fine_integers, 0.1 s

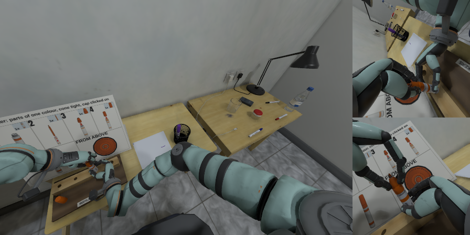R 466 220 67, 45 86 -24, 89 -46 0, 14, tips 13 27 104, 19 53 105, 4 53 105. L 464 220 123, 18 10 -98, -28 96 5, 9, tips 12 -28 105, 18 -50 105, 3 -49 105. Base. Camera 196 -26 616, 62 -26 -74, -31 -95 7
46608,22003,6746,-17633,-10772,-13864,1372,1329,2653,10400,1855,5250,10512,370,5320,10504,46399,21961,12321,-4036,29156,1174,885,1247,-2810,10453,1793,-5022,10456,312,-4887,10489,0,0,0

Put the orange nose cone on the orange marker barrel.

46630,22028,6746,-17630,-10769,-13864,0,1492,4439,9724,1701,4156,10088,400,4586,10262,46428,21995,12162,504,29515,804,0,1350,-3963,10102,1689,-4479,10312,339,-4580,10366,-2,0,1
